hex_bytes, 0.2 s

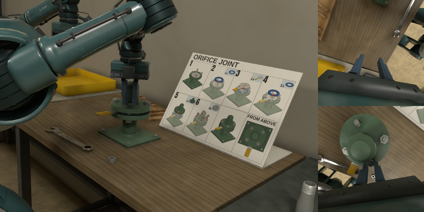R -70 276 988, 1 100 -1, 100 -1 -8, 18. L -309 190 1204, 0 100 0, -61 0 -79, 40. Base. Camera 412, 2 28 96, 100 -8 0

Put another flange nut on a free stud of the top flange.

8067ED8008097FFCE1E387FF805804800800800A19800800800
